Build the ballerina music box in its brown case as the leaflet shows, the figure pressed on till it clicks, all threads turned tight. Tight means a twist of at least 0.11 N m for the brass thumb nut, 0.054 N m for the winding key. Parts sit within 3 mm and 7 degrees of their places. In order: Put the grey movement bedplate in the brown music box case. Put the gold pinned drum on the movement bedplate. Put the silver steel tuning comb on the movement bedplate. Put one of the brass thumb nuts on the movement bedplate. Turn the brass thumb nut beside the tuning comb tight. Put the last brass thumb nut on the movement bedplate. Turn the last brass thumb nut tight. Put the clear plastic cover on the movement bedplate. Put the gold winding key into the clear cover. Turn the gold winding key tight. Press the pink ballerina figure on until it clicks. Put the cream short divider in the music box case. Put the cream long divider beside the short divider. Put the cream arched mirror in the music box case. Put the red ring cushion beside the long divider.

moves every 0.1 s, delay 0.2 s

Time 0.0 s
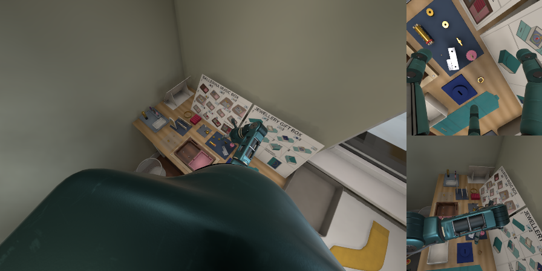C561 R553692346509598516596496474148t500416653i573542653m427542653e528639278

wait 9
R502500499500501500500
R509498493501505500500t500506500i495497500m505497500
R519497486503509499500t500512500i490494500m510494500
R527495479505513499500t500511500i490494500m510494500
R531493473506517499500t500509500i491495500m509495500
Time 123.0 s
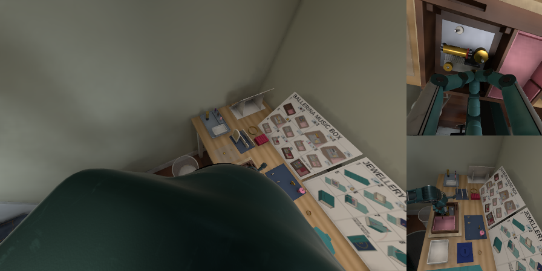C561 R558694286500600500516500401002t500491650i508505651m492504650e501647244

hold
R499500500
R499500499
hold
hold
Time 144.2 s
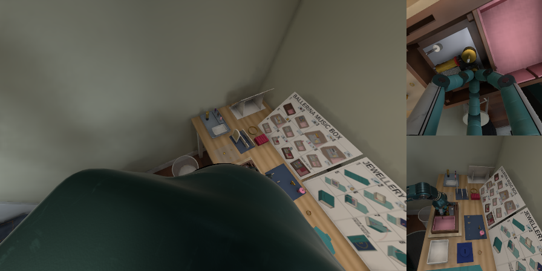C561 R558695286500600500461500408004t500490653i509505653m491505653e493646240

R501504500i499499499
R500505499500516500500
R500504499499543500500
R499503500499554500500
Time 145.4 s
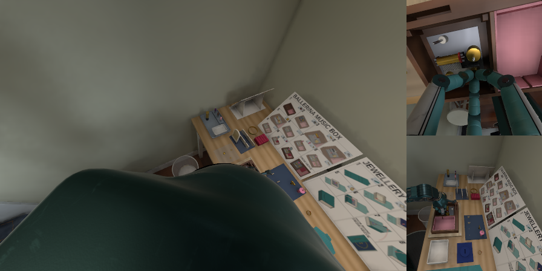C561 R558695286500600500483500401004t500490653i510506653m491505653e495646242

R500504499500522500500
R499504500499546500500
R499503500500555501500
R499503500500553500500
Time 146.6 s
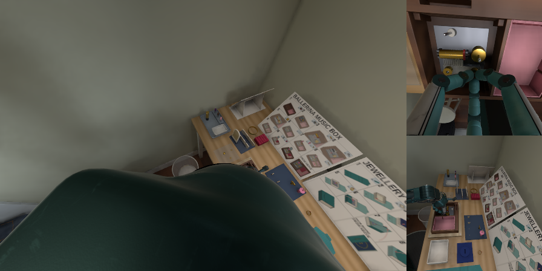C561 R558695286500600500505500400005t500490653i510506653m491505652e499647243

R499503499500549500500t500501500m501500500
R498503500500555500500
R499502500500550500500
R499501500500519500500i500500501
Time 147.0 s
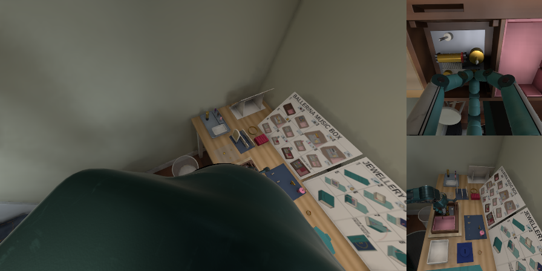C561 R559695286500600500479500402004t500489653i508505652m491505652e496646242

R499498500500481500500m500500501
R499497500500456500500
R501498501500445499500
R502500501501451499500
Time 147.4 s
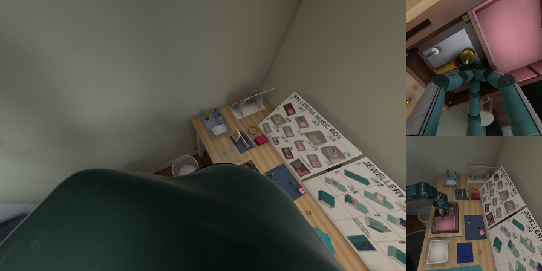C561 R558695286499600500454499411004t500490653i509505653m491505652e493646239

R502504501501472500500
R501505500500502501500m500500499
R499504499499533501500
R499504499499552500500
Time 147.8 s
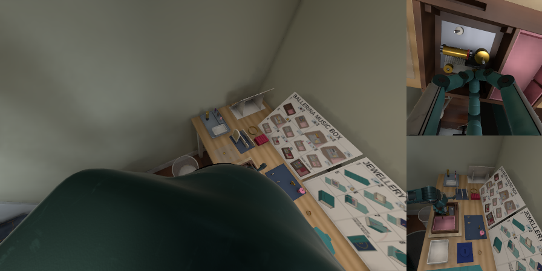C561 R558695286500600501515501401004t500490653i509505653m491505653e500647244

R498503499500556500500
R498503500501546500500
R499501500501511500500
R499498500500475500500i501501500
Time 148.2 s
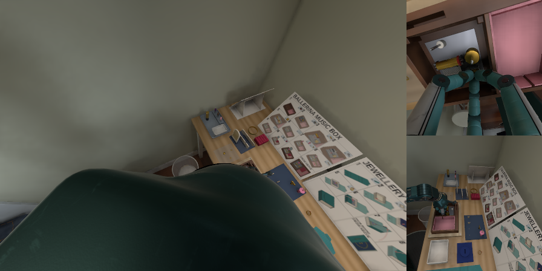C561 R559695286500600500458500409004t500490653i508505652m491505652e493646240

R499498500500453500500t500499500
R501498501500444500500
R502500501501455500500
R502504500501478500500i499499500
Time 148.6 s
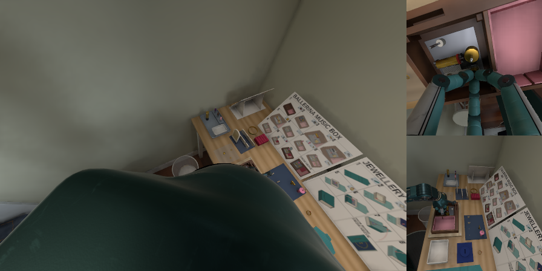C561 R558695286499600500475500403005t500490653i509505653m491505652e495646241

R500505500500509500500t500501500
R499503500499538500500
R499503500499553500500
R498503499500555500500
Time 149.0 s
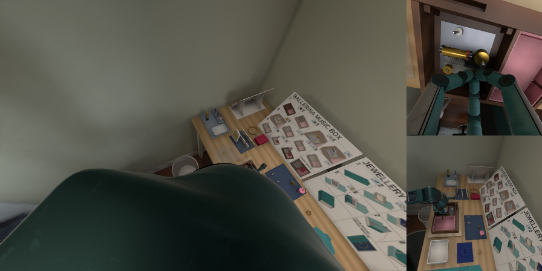C561 R558695286500600501509501400005t500489653i509505652m491505652e499647244

R499503500501547500500m501500501
R499503500501527500500
R499503500500510499500
hold
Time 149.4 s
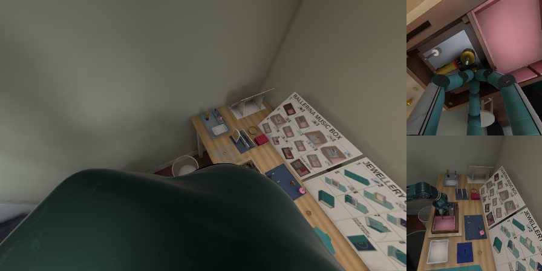C561 R559695286500600500441500419004t500490653i509505652m491505652e492645238

hold
R499501500500481501500
R499498500500460501500
R500497500500448500500
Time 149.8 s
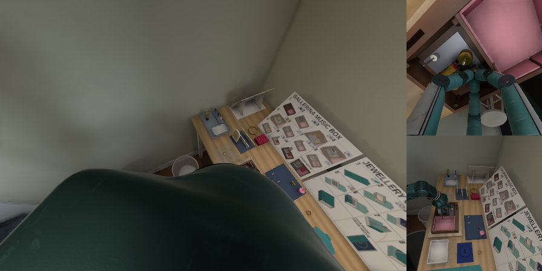C561 R559695286501600500435501424004t500490653i509505652m491505653e492645237

R501498501500443500500
R502501501501455500500
R502504501501478500500
R500505500500509500500
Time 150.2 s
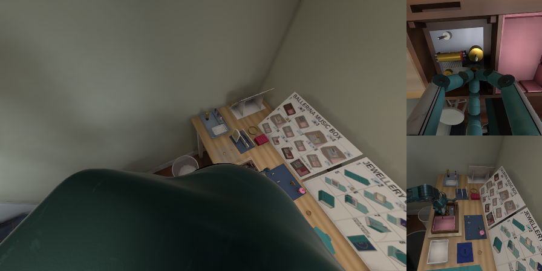C561 R558695286500600500496500400004t500490653i510506653m491505653e497646243

R500504499499538500500m500500499
R499503499499553501500
R499503500500555500500
R499502500501541499500
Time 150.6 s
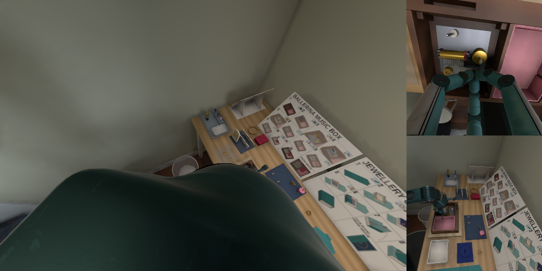C561 R558695286500600500492500400004t500490653i509505652m491505653e497646243

R499500500501504499500
R499498500500469500500
R500497500500450500500
R502498501500444500500
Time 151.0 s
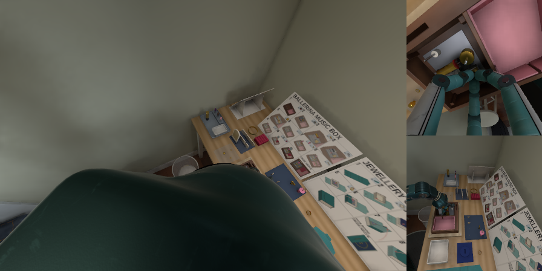C561 R558695286500600500447500415004t500490653i509505652m491505652e492645238

R502501501501459500500
R501505500
R500505500500516500500
R499503500499543500500
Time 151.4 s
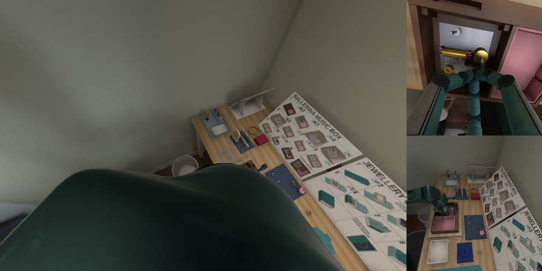C561 R558695286500600500512500401004t500490653i509505653m491505652e499647244

R499503500499554501500
R499503500500554500500m500500501
R499502500500534500500
R499499500500496500500
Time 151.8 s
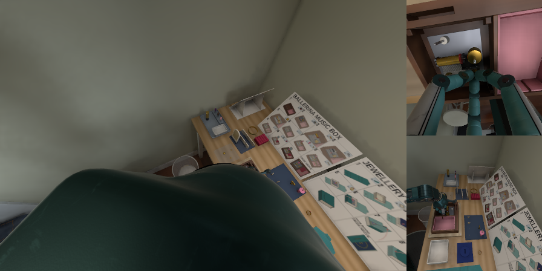C561 R559695286500600500468500405004t500490653i509505652m491505652e495646241

R499498500500464500500t500499500
R500498500501448499500
R501498501501446499500
R502501501501463500500
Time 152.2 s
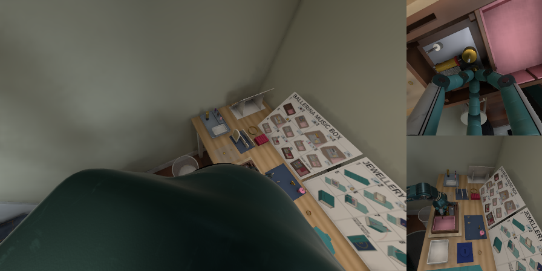C561 R558695286499600500464499407004t500490653i509505653m491505653e494646240

R502505500500489500500t500501500
R500505499499522501500
R499503500499546500500m500500499
R499503500500555500500
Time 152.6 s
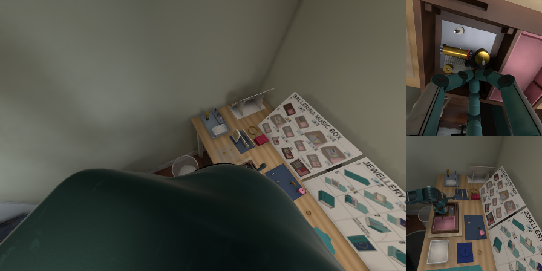C561 R558695286500600501514501401005t500489653i509505652m491505653e500647244

R499503500500553500500
R499501500501527500500
R499499500500488500500
R499497500500459500500
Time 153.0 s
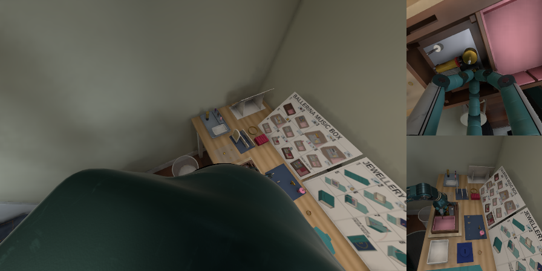C561 R559696286499600500448500414004t500490653i508505652m491505652e493645239

R500498500500446499500
R502499501501448499500
R502503501501468500500
R501505500500496501500
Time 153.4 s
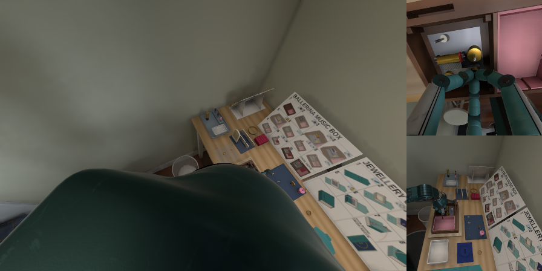C561 R558695286500600500487500401005t500490653i510506653m491505652e496646242

R500504499499528501500
R499503499499549500500
R498503499500555500500m501500501
R498503500500551500500
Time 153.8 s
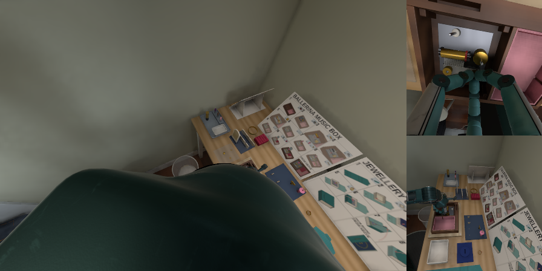C561 R558696286500600500499500400004t500490653i508505652m491505652e498647243

R499501500500519500500
R499498500500481499500i501501501
R500497500500455500500
R501498501500445500500
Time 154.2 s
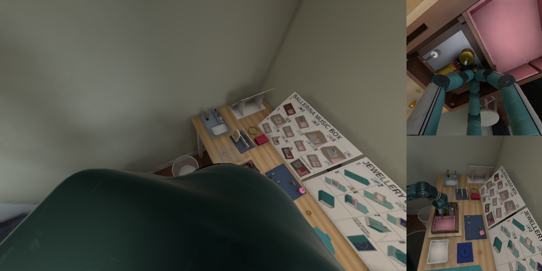C561 R558695286499600500444500417003t500490653i509505652m492505652e493645238

R501500501501451500500
R501504500501473500500i499500500
R501505500500503500500
R500504499500533500500
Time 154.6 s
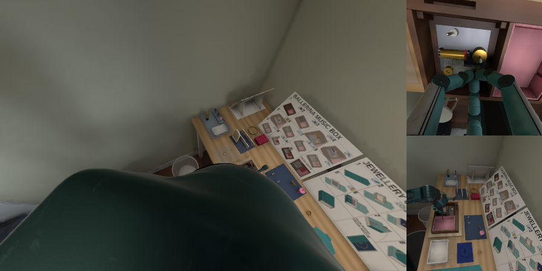C561 R558695286500600500508500400004t500490653i510506653m491505653e499647244

R499504499500551500500
R499503500500555500500
R499503500500547500500
R499501500500512500500m500500499
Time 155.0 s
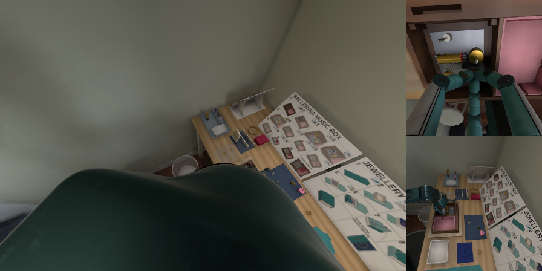C561 R559695286500600500476500403004t500490653i509505652m491505653e495646241

R499498500500475500500
R500498500500452500500
R501498501500443500500
R502500501501455500500i500500499m500500501
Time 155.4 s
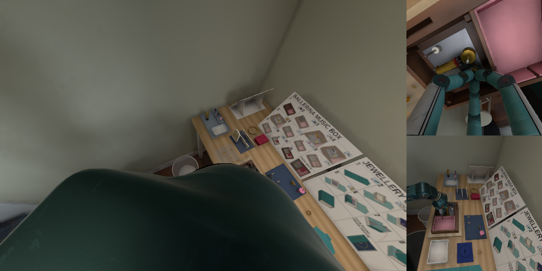C561 R558695286499600500457500410004t500490653i509505653m492505652e493646240

R501504500501478500500
R500505500500509500500
R499503499499538500500
R499503500499553500500
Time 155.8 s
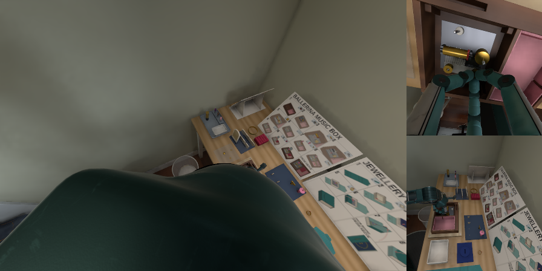C561 R558695286500600501515501401004t500490653i509505652m491505652e500647244

R500503500500555500500
R500503500501547500500m499501501
R500502500501528499500
Ri499500501m498501501
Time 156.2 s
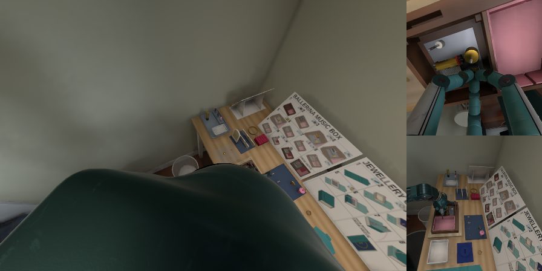C561 R559696286500600500455499411003t500490653i509505652m492505652e493646239

hold
hold
R500501500500481500500
R500498500500460500500
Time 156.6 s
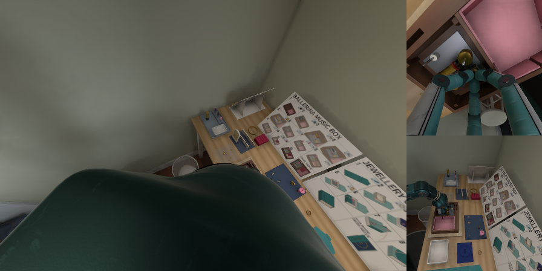C561 R558695286500600501435501424003t500490653i509505652m492505652e492645237

R500498501500448500500
R501498501500443500500t500500499m501500499
R502500501500455500500
R502504501501478500500t500499500
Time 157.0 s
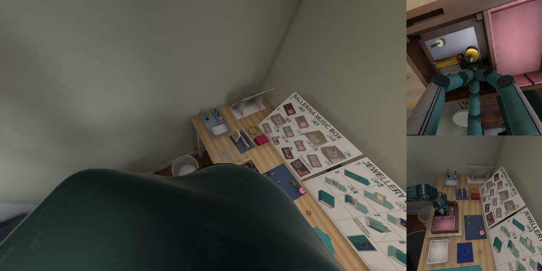C561 R558695286500600500475500403005t500490653i509505653m490506653e494646241

R500505500500509501500
R499504499499538501500t500500501
R498504499499553501500
R498503499500555500500i501501500
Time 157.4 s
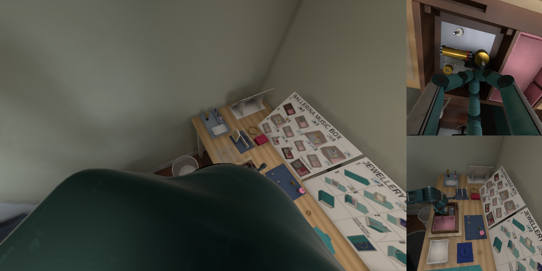C561 R558695287500600501509501400004t500489652i508505652m491505652e499647244

R498502500501541500500m501500501
R498500500501504500500
R499498500500469500500
R500498500500450499500t500500499
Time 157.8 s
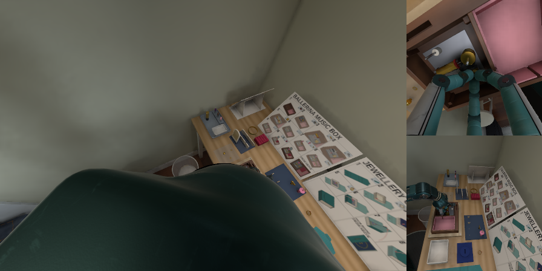C561 R559696286500600500444500417004t500490653i509505652m491505652e492645238

R501498501500444499500
R501501501501459500500m500500499
R502504500i499499500
R501505499500516500500
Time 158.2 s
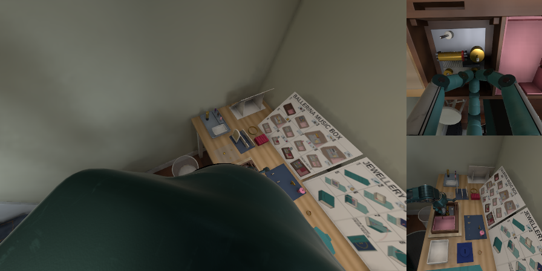C561 R558695286500600500499500400005t500490652i510506653m491505653e498646243

R500503500499543500500
R499503500499554500500
R499503500500554500500
R499502500501534500500m500500501
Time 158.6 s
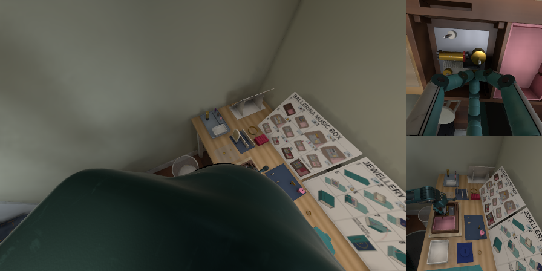C561 R559696286500600500487500401004t500490652i509505652m491505652e496646242

R499500500500496500500
R499498500500464500500
R500497500500448500500
R501498501501446499500
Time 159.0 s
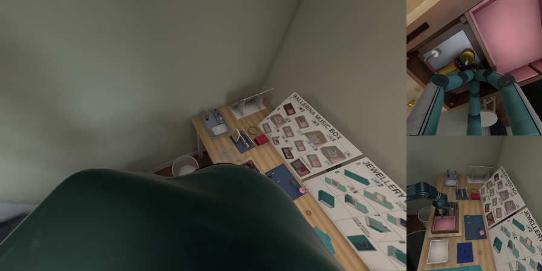C561 R558695286499600500449500414004t500490652i509505652m491505653e493645239

R502502501501463500500
R501505500500489500500
R500505499499522500500
R499504500499546501500m500500499
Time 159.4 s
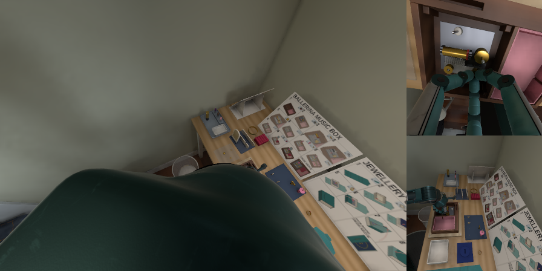C561 R558695286500600501513501401004t500490652i508505652m491505653e500647244

R498504500500555501500i502501501
R498504500500554500500i502501502
R498502500501527500500i503502502
R498500500501488500500
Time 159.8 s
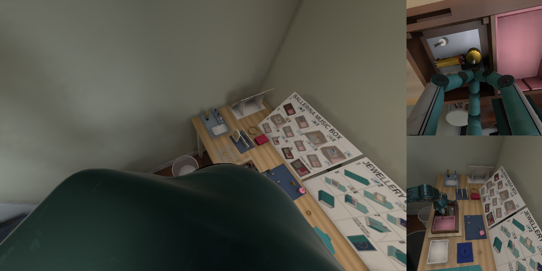C561 R559695286500600500465500406003t500490652i507504651m491505652e494646241

R499499500500459500500i503502502
R500499500500446499500
R502500501500448499500
R502503500500468500500
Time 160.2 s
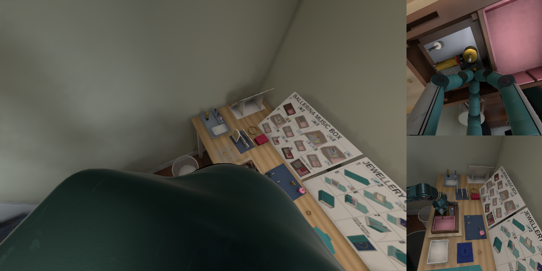C561 R558695286499600500467500405004t500490652i508505652m491505652e494646241

R502505500500496501500
R500505500500528501500i502501502
R499504500500549500500
R498504500500555500500i504502503
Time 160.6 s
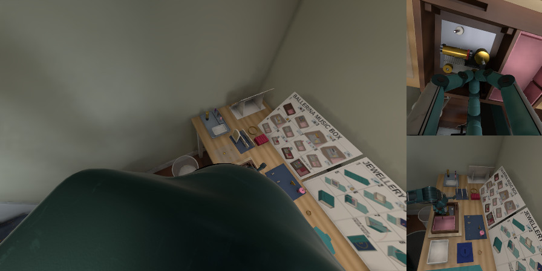C561 R558695286500600500513500401003t500490652i508505651m491505652e500647244

R498504500500551500500
R498502500500520500500i504503503
R498500500500481500500
R499499500500455500500i504503503
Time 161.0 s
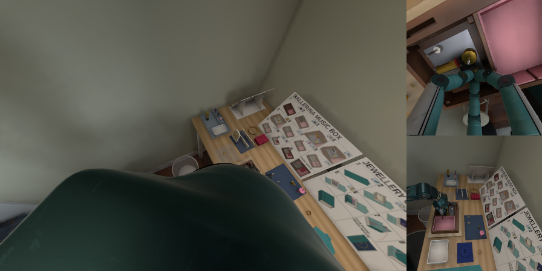C561 R559695286500600500446500416003t500490652i508504652m491505652e493645239

R501498501500445500500i502501501
R502500501501451500500i499500499
R502505500501473500500i498499498
R501507499500503500500
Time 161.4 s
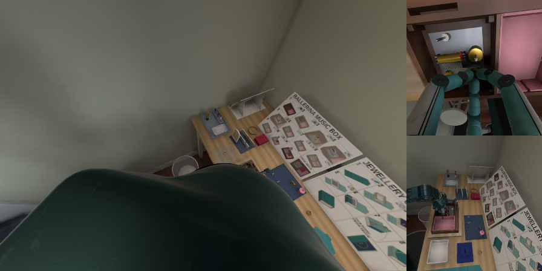C561 R558695286500600500491500400006t500490652i512507654m491505652e497646242

R499505499499533501500i499499499
R499504500499551501500t500501499i497498498m502499499
R499504500500555500500t500505498i493496496m506497497
R499503500500547499500t500508496i488493493m510494494
